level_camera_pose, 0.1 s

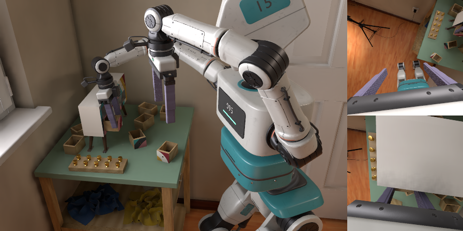R -271 732 1252, 14 99 -3, 16 1 99, 57. L -44 467 872, 0 100 0, -27 0 96, 128. Base. Camera 1630, -2 49 87, 100 4 0
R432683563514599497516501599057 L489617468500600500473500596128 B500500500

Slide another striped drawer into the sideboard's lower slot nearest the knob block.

R428683564514599497516501599047
